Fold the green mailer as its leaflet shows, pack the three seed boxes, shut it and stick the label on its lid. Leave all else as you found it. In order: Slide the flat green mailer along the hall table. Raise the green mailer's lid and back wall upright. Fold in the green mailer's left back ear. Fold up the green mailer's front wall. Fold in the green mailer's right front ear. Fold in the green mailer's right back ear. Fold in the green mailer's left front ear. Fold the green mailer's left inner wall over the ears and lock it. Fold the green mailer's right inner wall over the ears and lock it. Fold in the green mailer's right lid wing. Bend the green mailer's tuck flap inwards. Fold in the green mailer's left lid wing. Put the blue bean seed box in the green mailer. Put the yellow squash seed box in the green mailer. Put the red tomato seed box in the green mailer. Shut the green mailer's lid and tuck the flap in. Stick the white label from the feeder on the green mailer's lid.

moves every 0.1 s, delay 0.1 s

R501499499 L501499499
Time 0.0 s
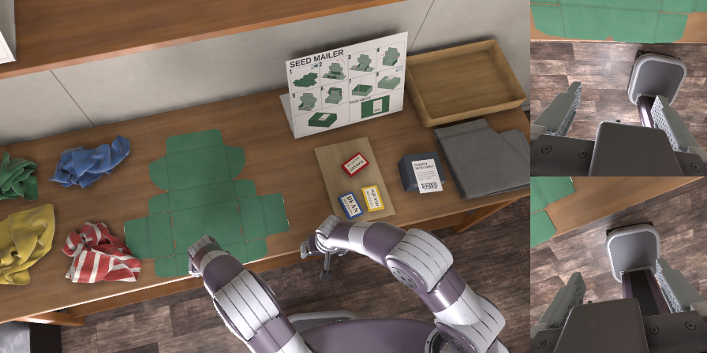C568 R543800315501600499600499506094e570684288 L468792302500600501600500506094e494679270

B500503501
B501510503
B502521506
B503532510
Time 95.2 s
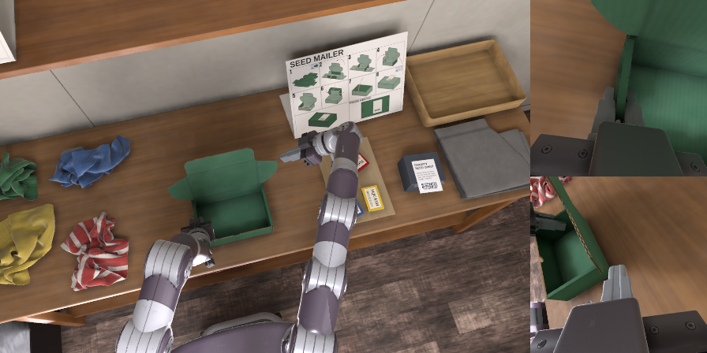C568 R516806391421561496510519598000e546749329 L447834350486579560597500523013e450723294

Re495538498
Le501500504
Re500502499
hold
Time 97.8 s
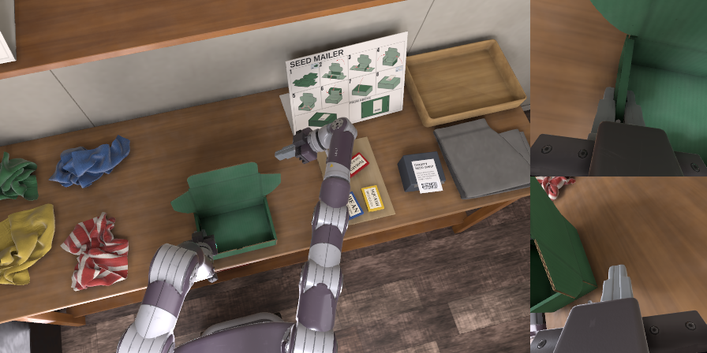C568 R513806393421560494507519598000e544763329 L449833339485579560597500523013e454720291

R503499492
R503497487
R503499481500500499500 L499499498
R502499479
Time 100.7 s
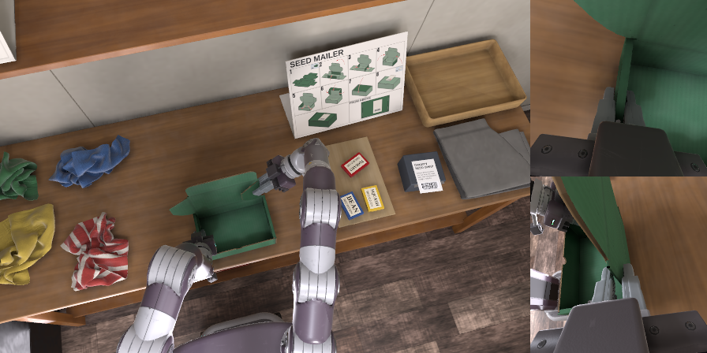C568 R494805364426562474476511596014e533725324 L449834339486579560597500524014e453720290

hold
R498499502501501500500
hold
R499498500501502500528
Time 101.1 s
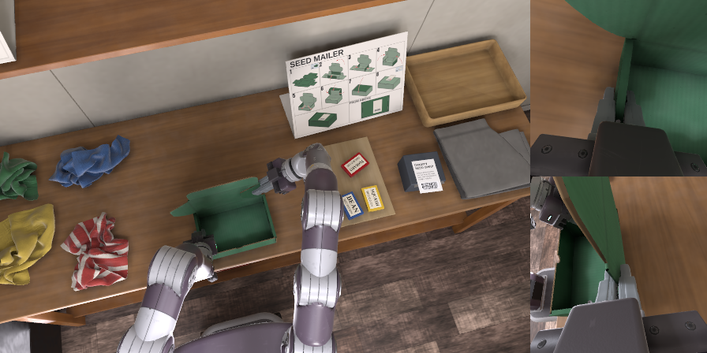C568 R494804363424562481474499597007e533723322 L449833339486578560597499524014e453720290

hold
hold
hold
hold
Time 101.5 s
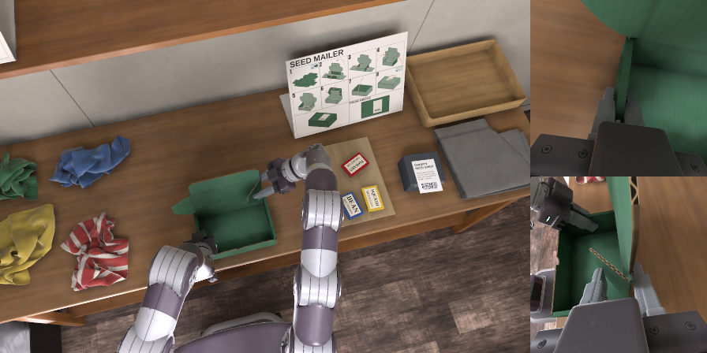C568 R494804363424562482476498597035e533722322 L449833339485579560597501524014e454720290

R508492501
R521482504
R530474506
R531473506
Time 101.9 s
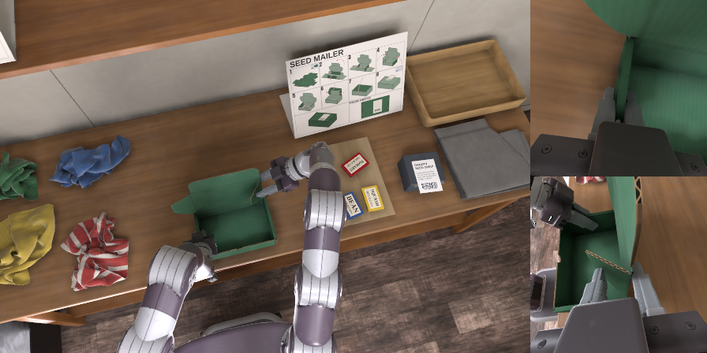C568 R498801365424562482476498597035e536721321 L449833339485579560597500523013e454720290

R522481504
R509491501
hold
hold
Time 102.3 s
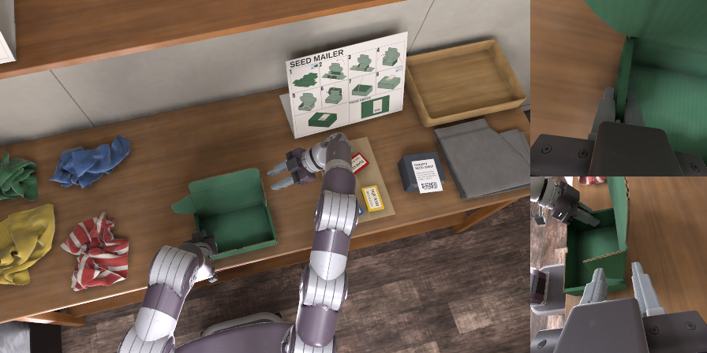C568 R508793367424562483476498597035e540719320 L449833339485579560597501523013e454720290

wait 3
R499499498
hold
hold
R499480498500500500507
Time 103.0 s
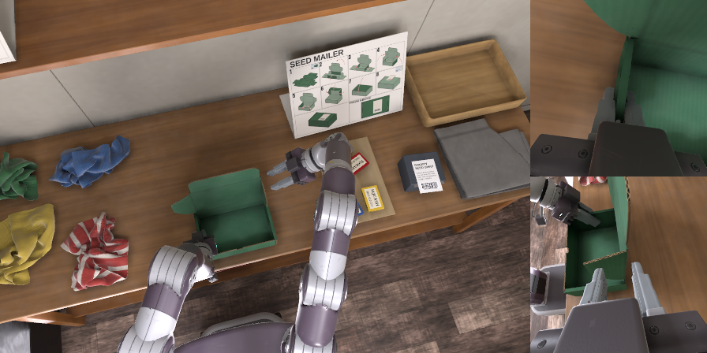C568 R507793367424562482476498597035e540719320 L449833339485579560597500523013e454720290

R496462498500500500510
R487457499498500499500
R476464501496500498500
R465474502494500497500
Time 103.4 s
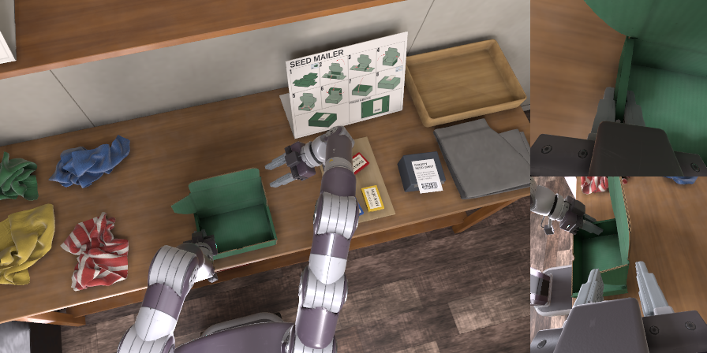C568 R505782367424563482476499597045e538713317 L449833338485579560597501523013e454720290

R458485502493500497500
R457499498494500498500
R462509495496500498460
R477508495499500499460
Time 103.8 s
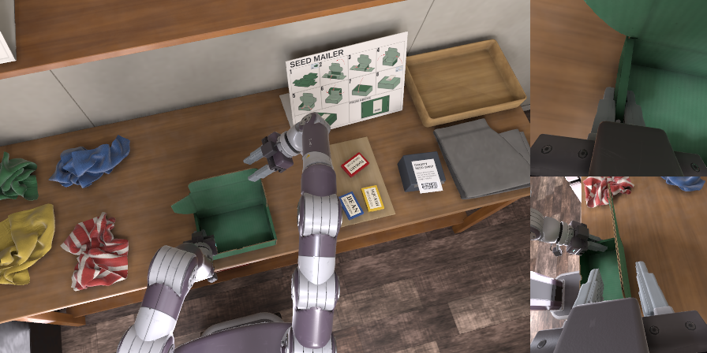C568 R489775368427564476477509597045e529713317 L449833339485579560597500523013e454720290

R492503497500500500473
hold
R500500498502500501500
R500500494513500504500
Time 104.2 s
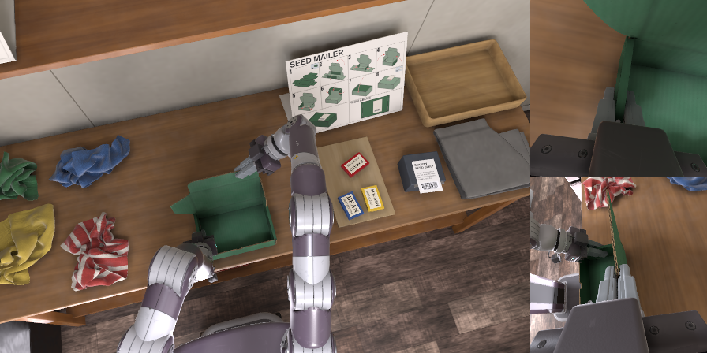C568 R484778367428565475476511597006e526713317 L449833338485579560597501524013e454720290

R502500489525500507500
R504502485531500508500
R504503485533500507500
R503506487533500507500
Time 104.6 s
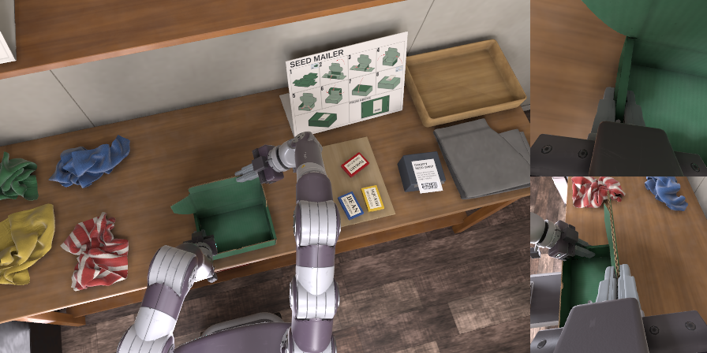C568 R484777363423563494476480595006e528703309 L449833338485579560597501523013e454721290

R503508489532500507500
R503510490532500508500
R502511490532500508500
R502512491532500508500e509514511
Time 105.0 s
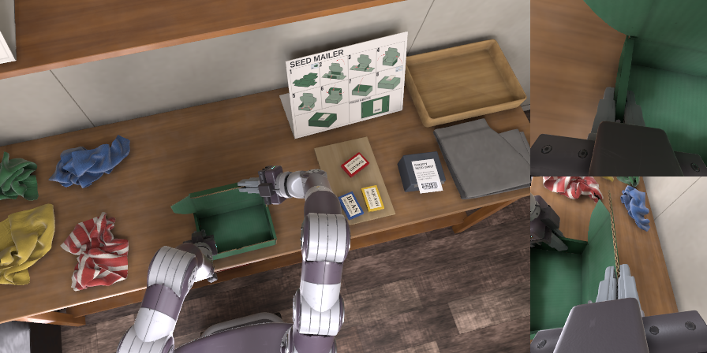C568 R486780358416550522481436574006e531698301 L449833339485579560597500524013e454720290

R501513492532499508500e509522519
R501514494532499508500e510530524
R501514495532500508500e509538527
R501514497532500508500
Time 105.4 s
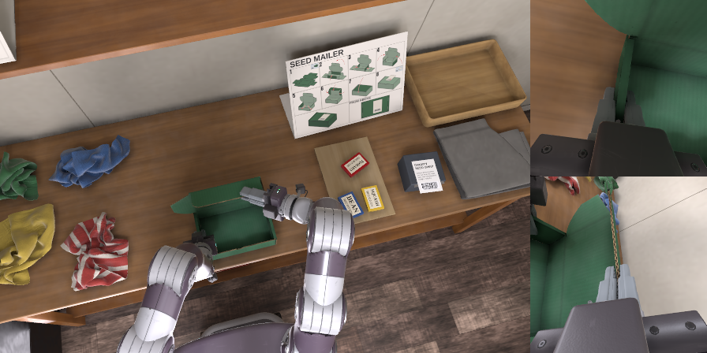C568 R486785355411525539490407536006e535706308 L449833339485579559597500524013e454720290

R500514498532500508500
R500514499532500508500
R500512500528500506500
R500501500502500500500
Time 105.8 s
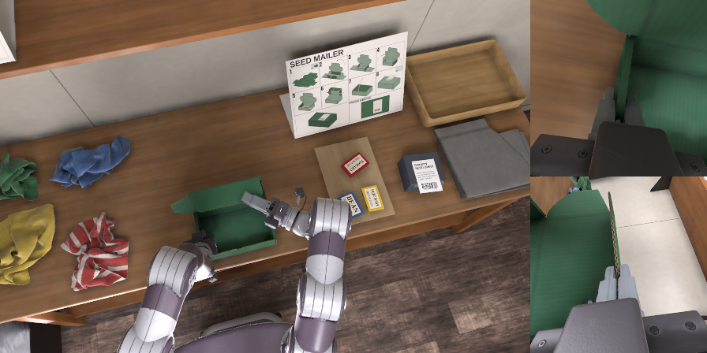C568 R487790354410494544502400490006e537726319 L449833339485579560597500524013e454720290

R500489499475501494500
R499482499461501491500
R499481501459500490500
R498482505458500490500
